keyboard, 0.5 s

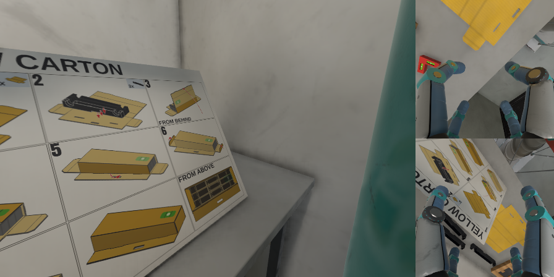R -220 -110 118, 0 100 0, -66 0 -75, 126, tips 0 -73 123, 72 0 123, 0 72 123, -72 0 123. L -529 -31 -240, 0 100 -1, 78 0 63, 79, tips 0 47 123, 46 0 123, 0 -46 123, -46 0 123. Base. Head -49 16. Camera 218, 0 28 96, 100 0 0

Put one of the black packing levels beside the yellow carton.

R> d1 w1 L> w1 B -16 15 -15.7
